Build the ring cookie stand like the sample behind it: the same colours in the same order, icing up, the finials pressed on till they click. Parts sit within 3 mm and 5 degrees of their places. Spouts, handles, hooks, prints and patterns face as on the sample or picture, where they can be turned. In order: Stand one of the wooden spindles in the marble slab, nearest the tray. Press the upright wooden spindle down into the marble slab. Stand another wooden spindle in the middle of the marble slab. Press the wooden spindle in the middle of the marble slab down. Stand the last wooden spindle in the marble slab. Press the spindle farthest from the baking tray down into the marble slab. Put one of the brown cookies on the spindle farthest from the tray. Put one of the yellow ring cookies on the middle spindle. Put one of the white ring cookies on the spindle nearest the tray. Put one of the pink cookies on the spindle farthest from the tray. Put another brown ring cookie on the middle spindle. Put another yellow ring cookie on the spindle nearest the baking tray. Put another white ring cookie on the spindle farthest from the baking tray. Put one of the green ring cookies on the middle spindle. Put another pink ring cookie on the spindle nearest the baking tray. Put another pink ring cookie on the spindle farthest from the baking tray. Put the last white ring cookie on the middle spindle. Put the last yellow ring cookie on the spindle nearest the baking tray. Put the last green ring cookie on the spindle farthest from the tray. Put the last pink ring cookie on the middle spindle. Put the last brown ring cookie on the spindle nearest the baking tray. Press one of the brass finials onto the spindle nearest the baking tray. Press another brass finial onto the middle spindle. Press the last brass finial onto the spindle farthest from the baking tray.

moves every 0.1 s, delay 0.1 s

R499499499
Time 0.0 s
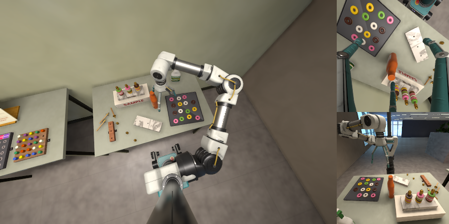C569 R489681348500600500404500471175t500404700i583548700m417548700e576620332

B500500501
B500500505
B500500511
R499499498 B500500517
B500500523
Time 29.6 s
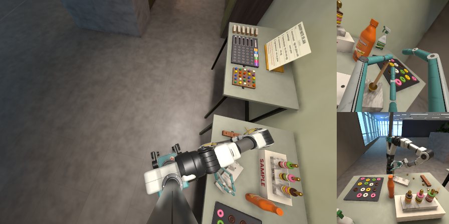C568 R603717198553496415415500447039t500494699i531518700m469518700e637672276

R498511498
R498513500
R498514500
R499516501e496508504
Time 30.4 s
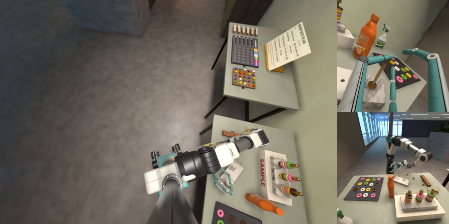C569 R603724198553494415415500447039t500494699i531518700m469518700e636678276

R499509500
R500497500t500501500
R500485500t500502500
R500483500t500503500
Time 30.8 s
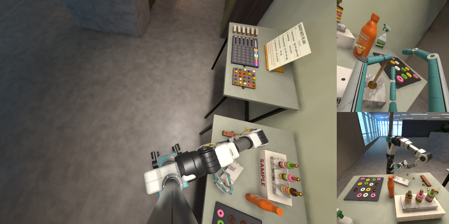C569 R603724198553494415415500447040t500493700i531518700m469518700e636679276

R499485499
Rt500500499
R499496499t500499500
Rt500498500
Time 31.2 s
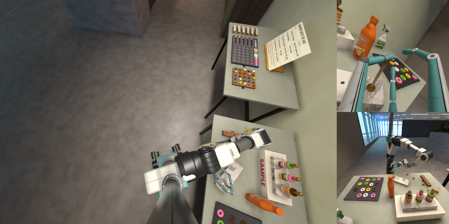C568 R602720198553496415415500447038t500495699i531518700m469518700e636675277

hold
R498498500t500487500i498498500m503498500
R494494508t500488500i493495500m508495500
R490490517500500501500i489494500m511494500
R491486527502499504500i489494500m511494500
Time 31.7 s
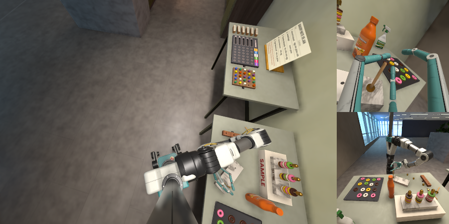C568 R602720199553495415415500447041t500484700i529516700m472516700e636675277

R498486533504499508500t500503499i497498499m504498499
R512488535507498514500t500512496i487492495m514492495
R526491533509498520500t500499500i496498500m502499500
R536493532511498524500t500503499i492495498m508495498
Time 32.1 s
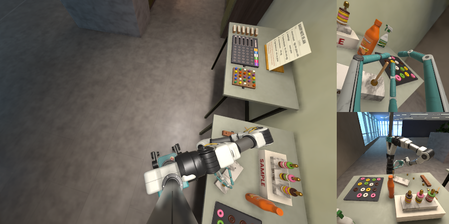C568 R601716208554502416416496446021t500487698i517510698m484509698e637669278

R542495531512498526500t500493502i503502502m496502502
R544496531513497527500e495383452
R545496530513496527500m495503502
R547497531513495526500
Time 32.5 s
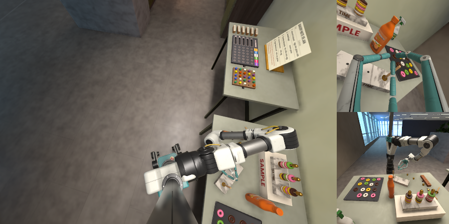C569 R612717218551525418419481444020t500483699i514508698m486508699e639637269

R548498531513494526500
R551501533514492525500
R552503534515490525500e469443435
R554505534516489524500e472459437
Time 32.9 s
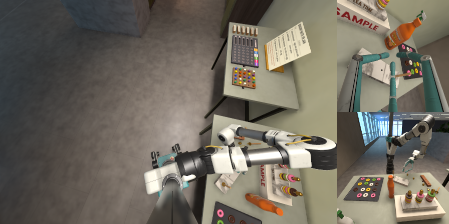C568 R626718228544549425429468437023t500482699i515509699m484509700e632608251

R555505534516488523500e477473440
R556506534516488523500e483486446
R556506534516488523500e490498451
R556507534517488523500
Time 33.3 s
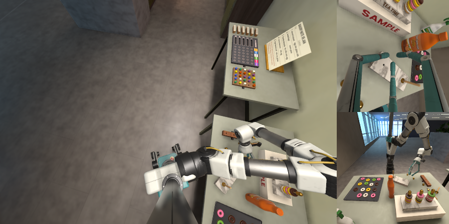C568 R642721240537570439445463425023t500482699i515509699m484509700e624597233

R556508534517488523500
R555511534517487522500
R555513533518486520500e515538471
R554517532519485518500e518546474
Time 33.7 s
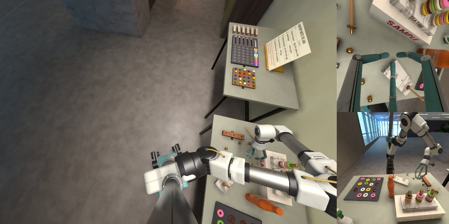C568 R658726252523587456463466414023t500482699i515509699m484509700e624600221

R553521532520485517500e520553476
R552523531520484516500e522559483
R551525531521484516500
R548526529520485515500
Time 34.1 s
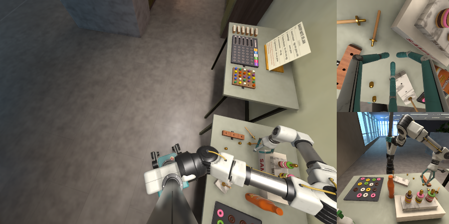C568 R674732263510597476483478404023t500482699i515509699m484509700e629614213

R543529526518486513500
R532532520513490509500
R521535514509493506500
R511534508
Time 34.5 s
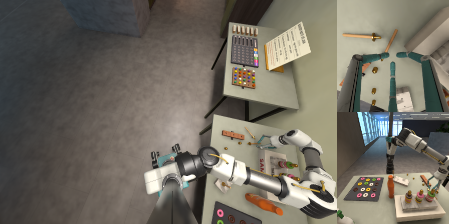C568 R686742273496600496499496400023t500482699i515509699m484509700e634632213

R504529504
R500519501
R499510500
hold
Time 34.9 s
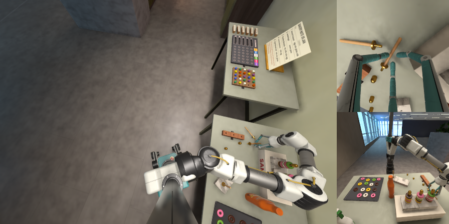C568 R689751275494600499502500400023t500482699i515509699m484509700e637640216

hold
hold
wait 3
R498498500
hold
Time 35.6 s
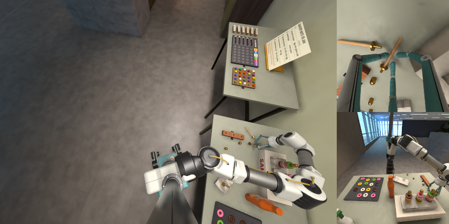C568 R689752275494600500502500400023t500482699i515509699m484509700e637640216

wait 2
R498501501
R498505501500499500500
R498509501
R499511500
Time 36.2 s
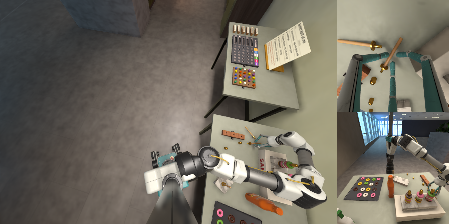C568 R689753275494600500502500400023t500482699i515509699m484509700e637640216

R499508500
hold
hold
hold
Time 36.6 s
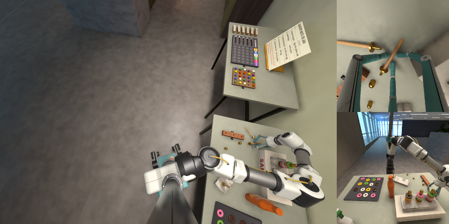C568 R689756275494600500503500400023t500482699i515509699m484509700e637642217

hold
Rt500510501
hold
Rt500509500
Rt500508499
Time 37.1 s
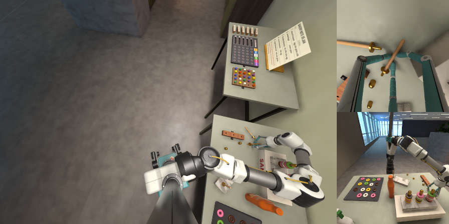C568 R689756275494600500503500400019t500490701i516510699m484510700e637642217

Rt500511497
Rt500512496
Rt500512495
Rt500511495
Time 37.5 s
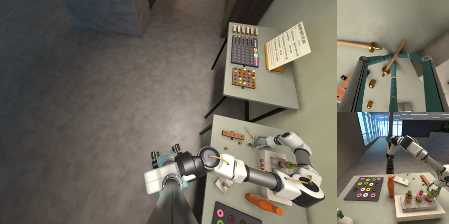C568 R689756275494600500503500400018t500494700i516513699m484513700e637642217

Rm501496499
hold
hold
R499489500e499502499
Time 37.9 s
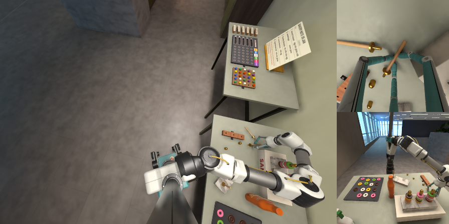C568 R689756275494600500503500400018t500496698i516514699m484515700e637642217

R498478499
R496465498499502499500
R493456496496504499500
R485451492491510498500
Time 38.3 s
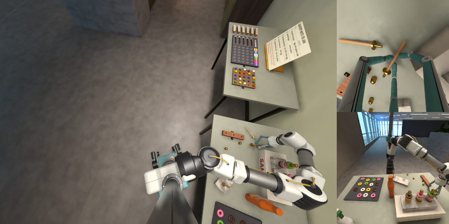C568 R688750275495600499502499400018t500496698i516514700m484515700e636640215

R478448488485515497500
R471447483480520496500e493454516
R467447480477523496500
R465447479476524496500
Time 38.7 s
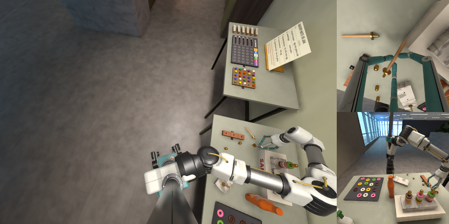C568 R683735270497599485487485402018t500496698i516514700m484515700e634627216

R465448477475525496500
R465448478475525496500
R465449478474525496500
R466449477474525495500
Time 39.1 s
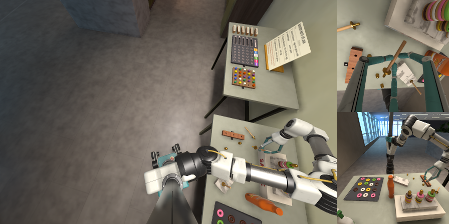C568 R672719262494592462462463416018t500496698i516514700m484515700e630612222

R465450477474525495500
R466454476475524493500
R465460476475523492500e492481527
R464472475474520489500e494484528
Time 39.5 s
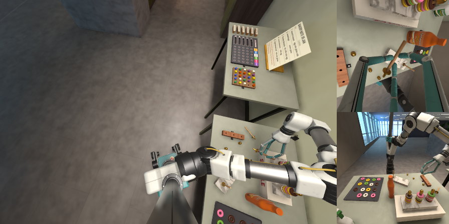C568 R662704254487580442440447441018t500496698i516514700m484515700e626602230

R463482476473517486500e495488531
R462490475472515483500
R462494475472514482500
R463496474472513481500
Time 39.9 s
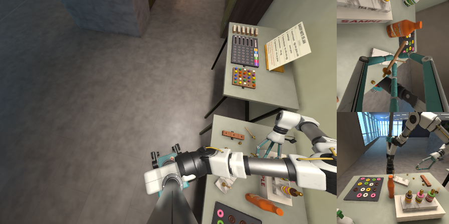C568 R651697245485563424423444469018t500496698i516514700m484515700e624596238

R463498473472513481500
R464498473472513481500
R464499473472513481500e504509545
R464500473473512481500e503511550
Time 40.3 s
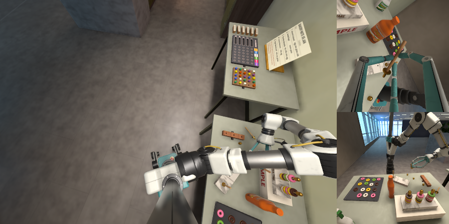C568 R640695236484542411410456495018t500496698i516514700m484515700e623594249

R466502473474511482500e505516548
R470511475478509484500
R476520477482507487500
R481531479486505490500
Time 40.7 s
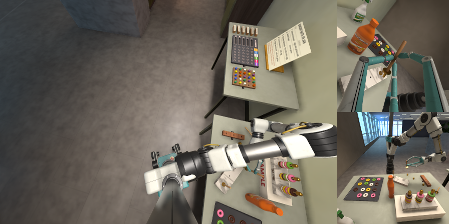C569 R630695228480520404404475515018t500496698i516514700m484515700e624597263

R485539481489503492500
R487543482491502493500
R489545483492501493500
R489546483492500494500
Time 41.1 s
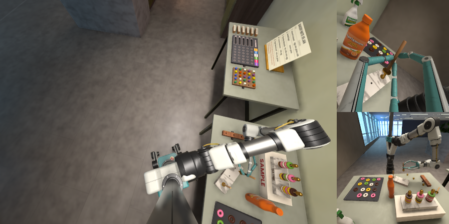C569 R625706223477510403403485521018t500496698i516514700m484515700e629610270

R489546483492500494500
R488546483492500494500
R489544484493500494500
R490539485494500494500
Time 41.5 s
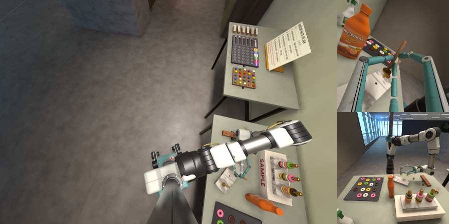C569 R623718219478503403403492522018t500496698i516514700m484515700e635626274

R492533488495500495500
R494521491
R496511495
hold
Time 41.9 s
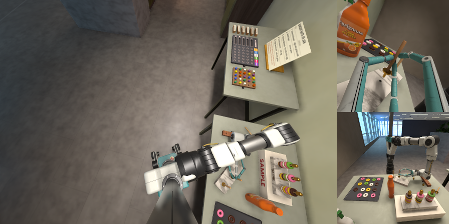C569 R620729215477498403403499523018t500496698i516514700m484515700e637640275

hold
hold
hold
R499499499
hold
R500500498
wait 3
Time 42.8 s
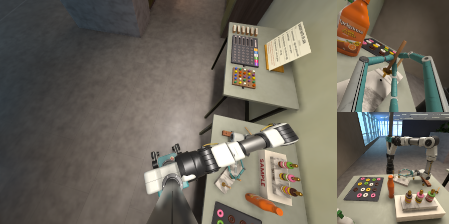C568 R620730214478498403403500522018t500496698i516514700m484515700e638641275

hold
R499505500498500499500
R499510501497500499500
R499513502496500499500
R499511501
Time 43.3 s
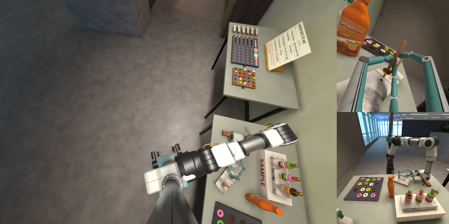C568 R620731215477497403403500523018t500496698i516514700m484515700e638643275

R499508500
R499507499
R499505499
R499504499
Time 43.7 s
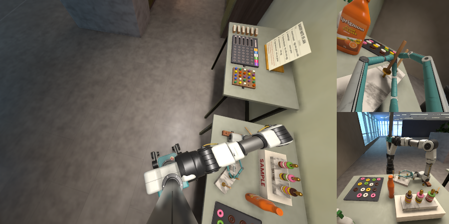C568 R620734215477495403403502523018t500496698i516514700m484515700e638648275

hold
hold
hold
hold
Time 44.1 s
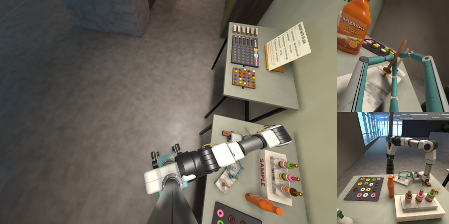C568 R620735215477494403403502522019t500496698i517515700m485515700e639650275

Rt500495502i513507500m488507500
R500501499t500492504i512507500
Rt500490504i512507499m489507499
Rt500498501i504501500m494502500
Rt500504498i500497500m497497500
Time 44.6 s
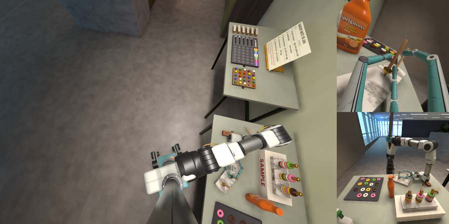C568 R620736215477495403403501522041t500489702i529521700m474521699e639650275

Ri498496500m499496500
Rt500503498i498497500m500496500
Ri499498500m501497500
Rt500501500m501495500
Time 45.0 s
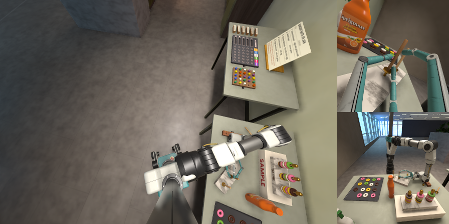C568 R620736215477495403403501523037t500493699i529518700m471519699e639650275

Rm500495500
Rm499495501
Rm498496501
Rm497498501
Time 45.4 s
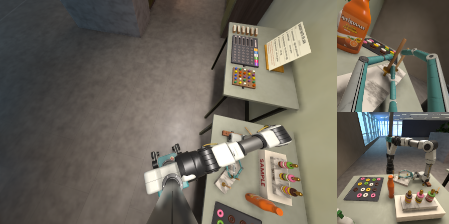C569 R620736215477495403403501523035t500493700i529517700m473516700e639650275

Rt500501499m496499500
R499497498m495501499
R500487498t500502499m494502499
R500475498m493502499
R500464498m496502500
R500458499t500499500m502500500
